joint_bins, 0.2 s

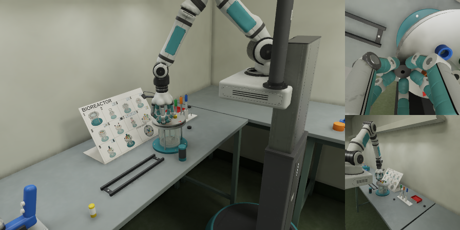R joints -38 35 117 0 28 162, 425 288 184, 0 0 -100, -56 -83 0, 25, tips 0 -21 146, 20 -6 147, 13 16 146, -10 17 146, -20 -5 146. Torso joints 859. Base. Camera -311 1147 673, 57 -73 -38, -79 -61 -4

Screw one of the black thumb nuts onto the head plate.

128 128 127 128 130 50 46 128 126 128 131 127 128 130 131 128 127 130 128 126 127 128 128 128 128 128
